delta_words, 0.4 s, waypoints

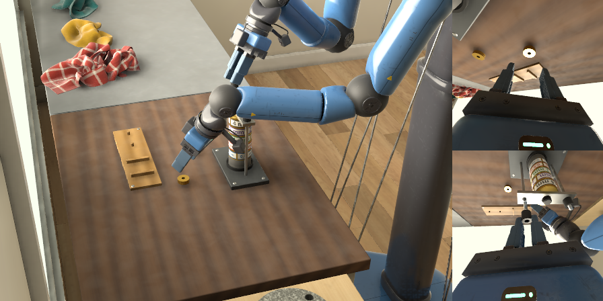R 20 788 1526, -42 87 -26, 53 0 -85, 19. L -99 954 1407, -45 86 23, -47 0 -88, 54. Base. Camera 1028, 0 55 83, 100 0 0

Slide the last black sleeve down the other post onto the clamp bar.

R left 1 down 11 close 18 L right 0 B500500500
